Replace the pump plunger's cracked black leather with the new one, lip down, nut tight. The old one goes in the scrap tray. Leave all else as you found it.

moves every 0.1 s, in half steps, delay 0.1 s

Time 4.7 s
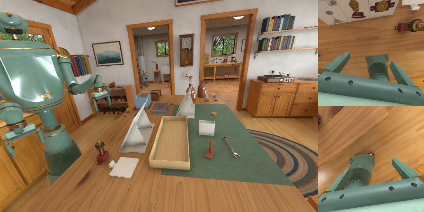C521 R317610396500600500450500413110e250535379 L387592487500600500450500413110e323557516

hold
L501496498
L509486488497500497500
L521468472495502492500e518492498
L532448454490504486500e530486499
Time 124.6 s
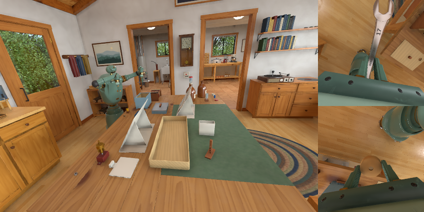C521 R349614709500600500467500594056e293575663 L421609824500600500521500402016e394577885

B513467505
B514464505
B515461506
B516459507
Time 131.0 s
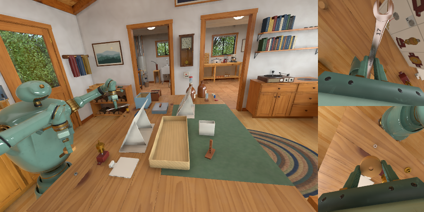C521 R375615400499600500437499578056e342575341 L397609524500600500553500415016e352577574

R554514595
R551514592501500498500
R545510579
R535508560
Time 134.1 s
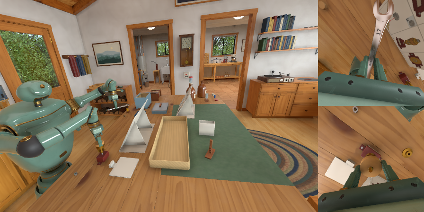C521 R394634428500600500437500578056e359588366 L397609524500600500553500415016e352577574

hold
R497500501
hold
hold
R498500499500500500526
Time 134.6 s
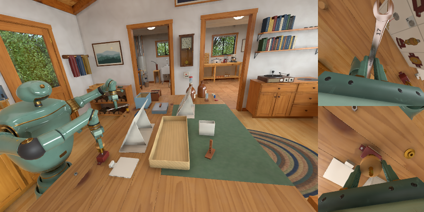C521 R394636428500600500437500578056e359589366 L397609524500600500553500415016e352577574

hold
hold
hold
R497478501
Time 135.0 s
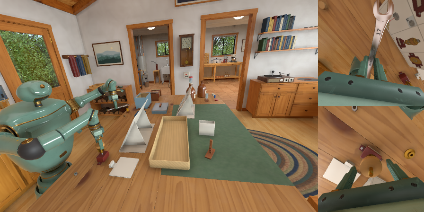C521 R394636428500600500437500578082e359589366 L397609524500600500553500415016e352577574

R499440502
R494418511
R486420527
R474440552498500499474
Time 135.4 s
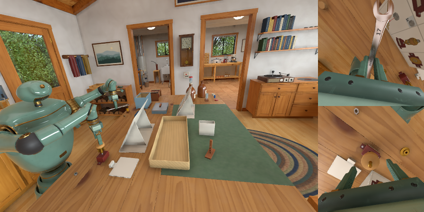C521 R393623430500600500437500578082e358578369 L397609524500600500553500415016e352577574

R460470583
R451492603
R449504609
R452524599
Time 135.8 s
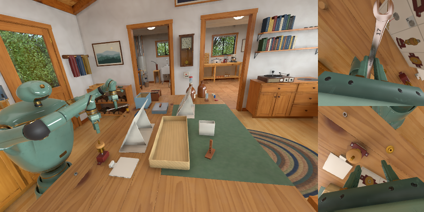C521 R385617450500600499437501578056e360572386 L397609524500600500553500415016e352577574

R458550585
R468576563
R482600536
R492602516
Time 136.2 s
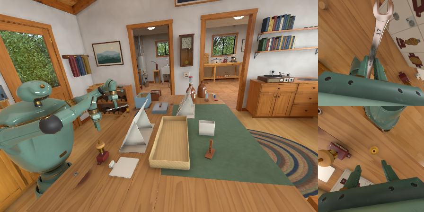C521 R377630467500600499437501578056e362581397 L397609524500600500553500415016e352577574

R497588503
R498560499
R498524499
R498504499
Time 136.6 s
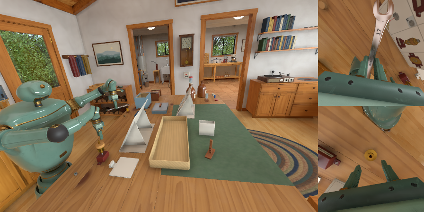C521 R377647468500600499437501578056e363591397 L397609524500600500553500415016e352577574

hold
hold
R494530493502500501494
R489560489
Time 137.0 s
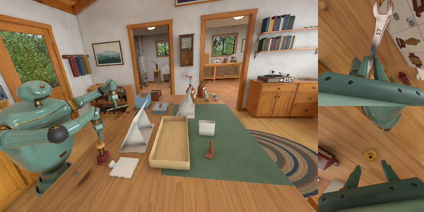C521 R376650467500600500437500578050e363593396 L397609524500600500553500415016e352577574

R492564493
R494552498
R496530500
R498510499501500498500
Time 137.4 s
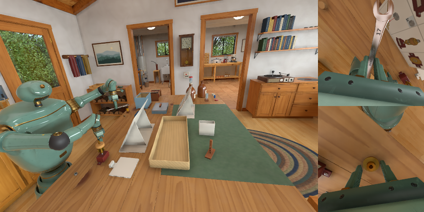C521 R375661466500600500437500578050e362601396 L397609524500600500553500415016e352577574

hold
hold
hold
R500498500500500500460
R500498500500500500460
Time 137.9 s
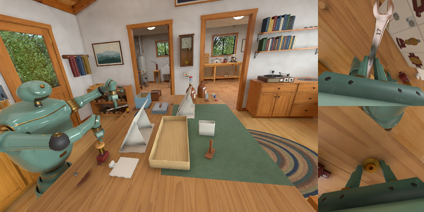C521 R375661466500600500437500578037e362601395 L397609524500600500553500415016e352577574

R498498499500500500463
hold
hold
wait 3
R500482500
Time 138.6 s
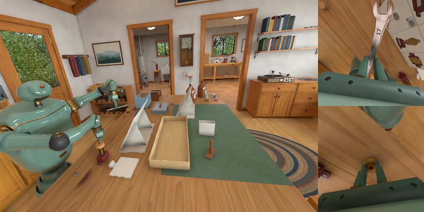C521 R375661466500600500437500578023e362601395 L397609524500600500553500415016e352577574

R500460500
R498436499
R499414497
R505400487
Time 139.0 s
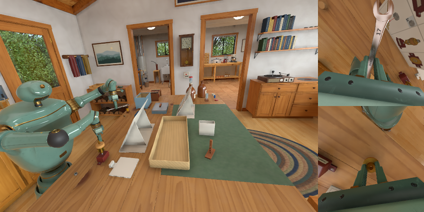C521 R375648466501600500437500578023e363592395 L397609524500600500553500415016e352577574

R510396474
R518406451
R526422431
R533442412
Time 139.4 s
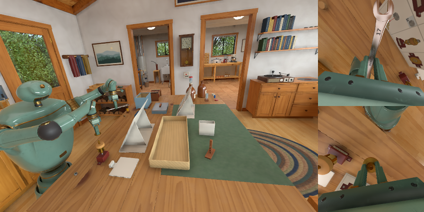C521 R379628456501600501437500578023e362579386 L397609524500600500553500415016e352577574

R537458401
R538468399
R539472401
R534476415
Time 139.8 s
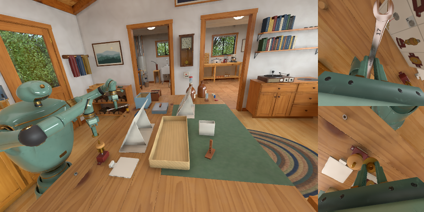C521 R387620434500600501437500578023e358576369 L397609524500600500553500415016e352577574

R525482434
R511490464
hold
R501498498
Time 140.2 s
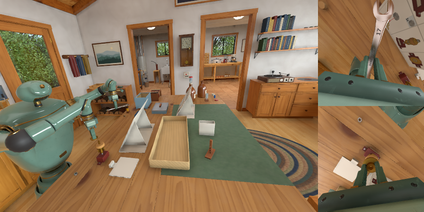C521 R390618425500600500437500578023e356575363 L397609524500600500553500415016e352577574

hold
R502500501
R511508511
R520514520
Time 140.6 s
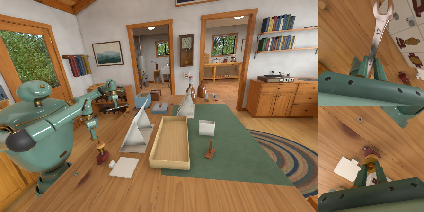C521 R392618426500600500437500578023e356576364 L397608524500600500553500415016e352577574

R517520517
R508522507
R501518503500500500500
R500512500
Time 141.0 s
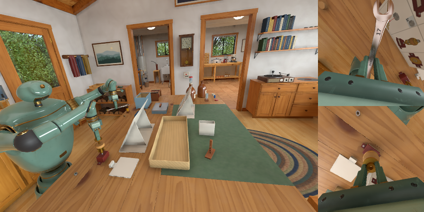C521 R394623429500600500437500578023e358580367 L397609524500600500553500415016e352577574

R500512500
R498510499
R498508499
hold
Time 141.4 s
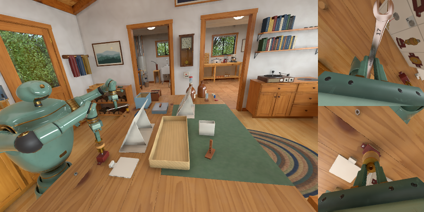C521 R395624429500600500437500578023e358581367 L397608524500600500553500415016e352577574

hold
R498502499
R498498499
R496498499
R494498498
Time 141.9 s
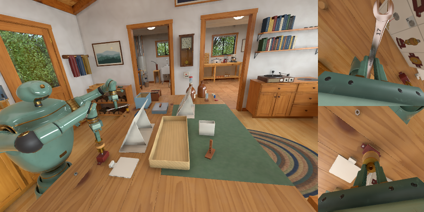C521 R395624428500600500437500578023e358581367 L398609524500600500553500415016e352577574

R496502499
R498506499
hold
hold
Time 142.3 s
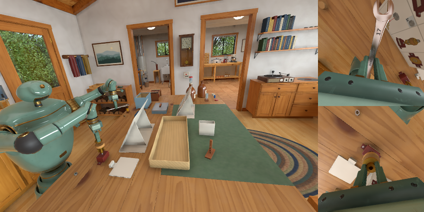C521 R394626428500600500437500578023e358581367 L398609524500600500553500415016e352577574

hold
R498512499
R498526499
R498524499
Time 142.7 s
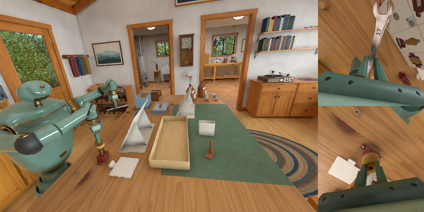C521 R394627428500600500437500578023e358583366 L397608524500600500553500415016e352577574

R498524499
R498526499
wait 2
R498512499
R500500500
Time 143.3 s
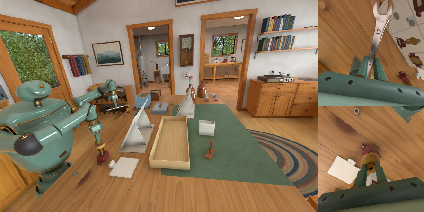C521 R394627428500600501437500578022e358583366 L397609524500600500553500415016e352577574

R500496500
R499494502
R497496501
R498500499
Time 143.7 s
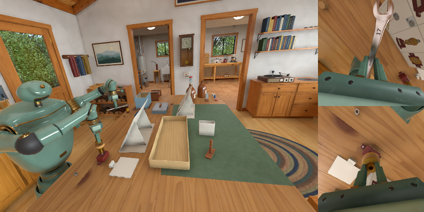C521 R394627428500600500437500578023e358582367 L397608524500600500553500415016e352577574

R500506500
R500508500
R498504499
R498500499
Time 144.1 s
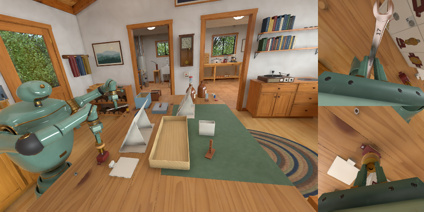C521 R394628428500600500437500578023e358583367 L397609524500600500553500415016e352577574

hold
hold
R498508499
R498516499
hold
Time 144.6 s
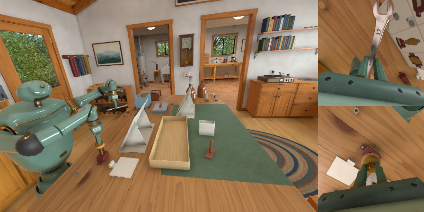C521 R394630428500600500437500578023e358585366 L397609524500600500553500415016e352577574

R498502499
hold
hold
R498502499
R498504499
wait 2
R498502499
R498500499500500500528
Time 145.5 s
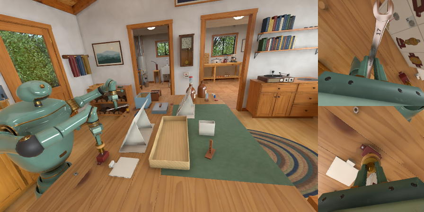C521 R394631428500600500437500578023e358585366 L397609524500600500553500415016e352577574

hold
hold
R499498502
R499492502
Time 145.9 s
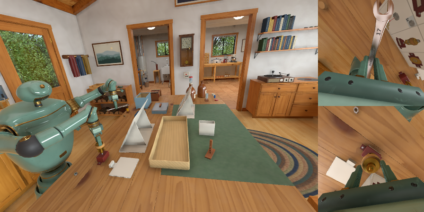C521 R394631428500600500437500578051e358585366 L397609524500600500553500415016e352577574

R496468499
R492450493500502500500
R478466479500504500500
R461498462500506500495
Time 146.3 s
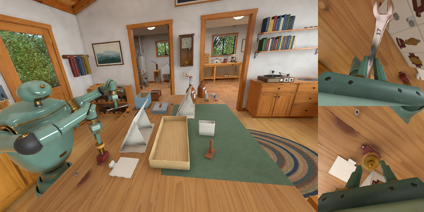C521 R393624427500600500438500578051e357580364 L397609524500600500553500415016e352577574

R445526443500508500500
R434544430499508502500
R427550428499510502500
R427552428499510502500
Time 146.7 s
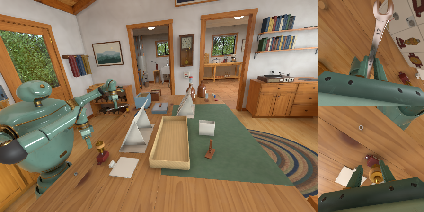C521 R380630415501600500443500582046e349584347 L397609524500600500553500415016e352577574

R432556432499510502500
R438562438499508502500
R454562457500508500500
R473554475500506500500
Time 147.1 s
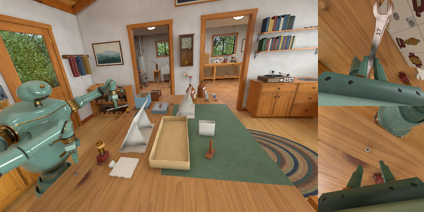C521 R366643401501600500448500586046e337593334 L397609524500600500553500415016e352577574

R487532489
R495510496
hold
hold
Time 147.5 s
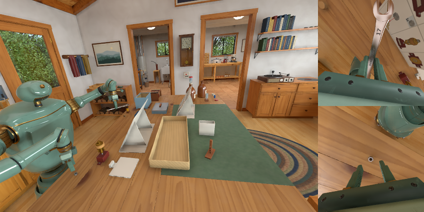C521 R364649399500600500450500587046e335596332 L397609524500600500553500415016e352577574

R500528500499498502488
R501556498
R499558497500498500500
R498546499
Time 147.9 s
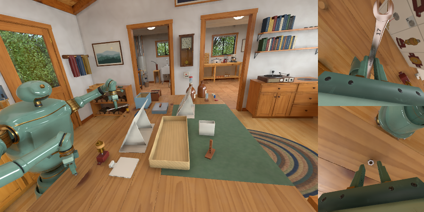C521 R364659398499600500449500586034e335603333 L398609524500600500553500415016e352577574

R498526499
R500510500
hold
hold
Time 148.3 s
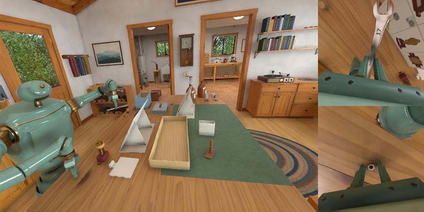C521 R364662398500600500449500586034e334606333 L397609524500600500553500415016e352577574

R497498501500500500467
hold
hold
hold
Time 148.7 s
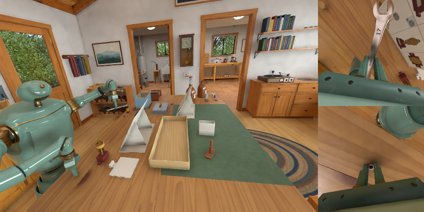C521 R364662399500600500449500586016e334606333 L397609524500600500553500415016e352577574

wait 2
R498480499
R502460501
R513438511500496500500
R524424526500490500500
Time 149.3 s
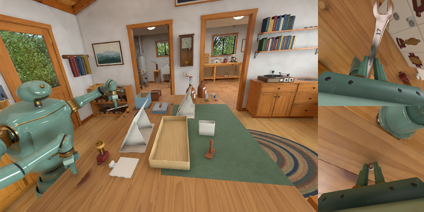C521 R365654399500600500448500585016e336600333 L397608524500600500553500415016e352577574

R541420543500486500500
R555422557500486500500
R560422563500486500500
R560420563501486498500
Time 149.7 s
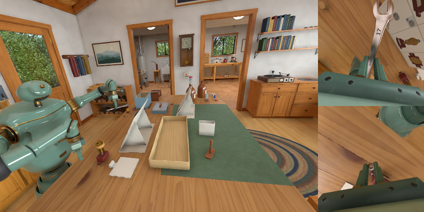C521 R377637411499600500439500579016e348588345 L398609524500600500553500415016e352577574

R560420563501486498500
R557426560501486498500
R549438551501488498500
R537450539501492498500
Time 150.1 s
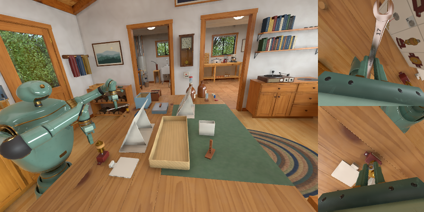C521 R389621423499600500431500572016e355578361 L397609524500600500553500415016e352577574

R520472520501496498500
hold
R498500499
hold
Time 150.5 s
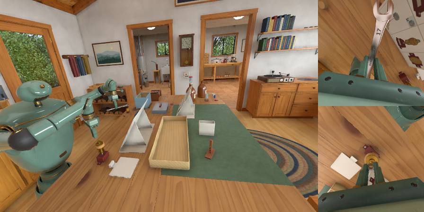C521 R392617426500600500429500571016e356576365 L397609524500600500553500415016e352577574

R499502502
R504512506
R509524510
R510530508
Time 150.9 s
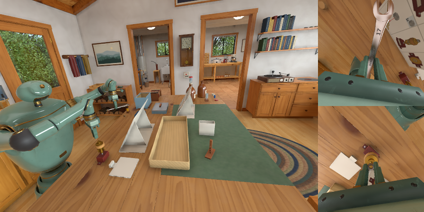C521 R393620427500600500430500571016e357578366 L397609524500600500553500415016e352577574

R504530506
R501522503
R499516502
R497510501
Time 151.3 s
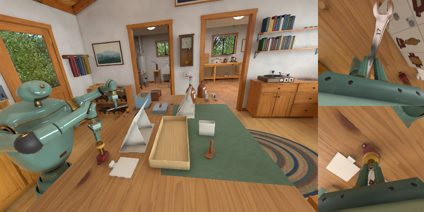C521 R394625428500600500430500571016e358582367 L397609524500600500553500415016e352577574

R498508499
R498506499
hold
hold
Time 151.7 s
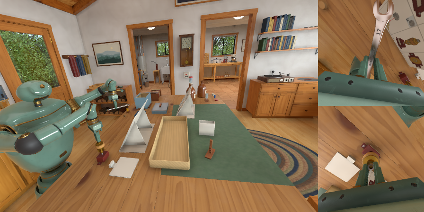C521 R394626428500600500430500571016e358582367 L397609524500600500553500415016e352577574

R498504499500546500500
R498504499500594500500
R498504499500608500500
R498504499500610500500
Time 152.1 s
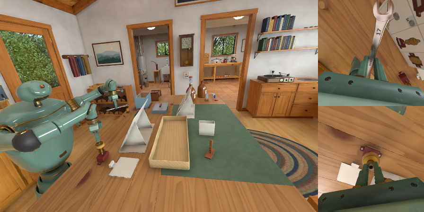C521 R394626428500600500477500597016e357576366 L397609524500600500553500415016e352577574

R498502499500610500500
R498502499500610500500e489452507
R498502499500610500500
R498502499500610500500
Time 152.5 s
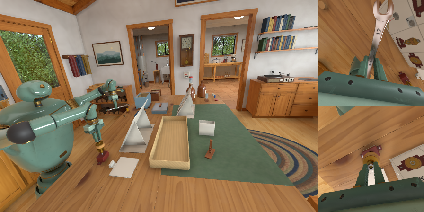C521 R394626429500600500558499582016e355566368 L397609524500600500553500415016e352577574

R498502499500610500500
R498502499500610500500
R498502499499610502500e483452522
R499502497500610500500
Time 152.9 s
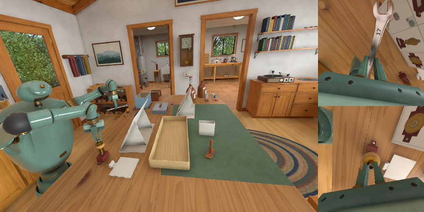C521 R394626429500600500599500511016e352557371 L397609524500600500553500415016e352577574

R499502497500610500500
R499502497499608502500e495486509
R499500497499608502500e503504499
R499500497500610500500e500500500
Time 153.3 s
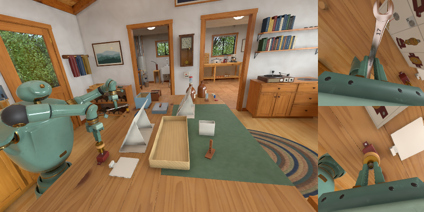C521 R394626429500600500575500434016e351553374 L397609524500600500553500415016e352577574

R499500497500610500500e499498502
R498500499500610500500e501502498
R498500499500610500500e501502498
R498498499500608500500e500500500
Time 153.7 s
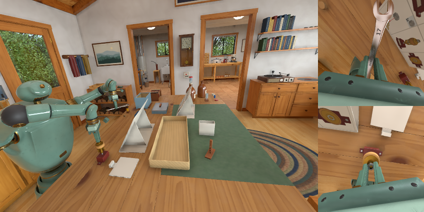C521 R394626429500600500500500400016e350553374 L397609524500600500553500415016e352577574

R498498499500608500500e500500500
R498496499500608500500e500500500
R498496499500608500500e500500500
R498496499500602500500
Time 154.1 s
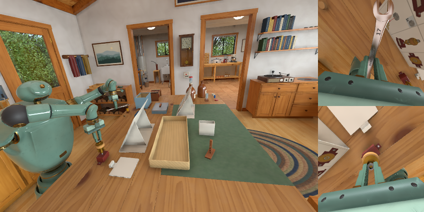C521 R394626429500600500426500433016e350553374 L398609524500600500553500415016e352577574

R498494499500564500500
hold
hold
hold
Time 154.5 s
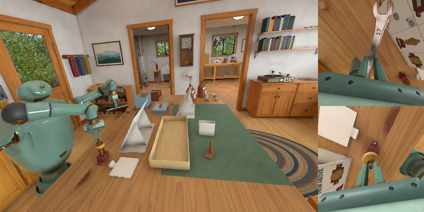C521 R394626429500600500410500456016e350550376 L398609524500600500553500415016e352577574

R498494499500500500517
hold
hold
R498500499
R498502499500474500500
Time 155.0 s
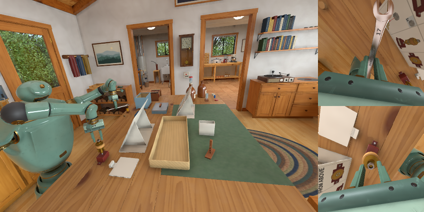C521 R394625428500600500410500456033e349550376 L397608524500600500553500415016e352577574

R498504499500426500500
R498504499500394500500
R498502499500386500500
R497500501500386500500
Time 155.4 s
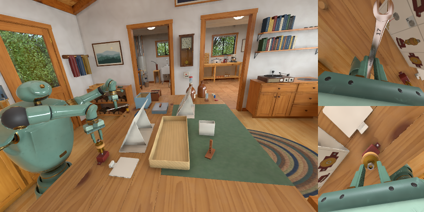C521 R394626428500600500450500413033e352558371 L397609524500600500553500415016e352577574

R500500500500384500500
R500500500500384500500
R498500499500386500500
R497498501500386500500
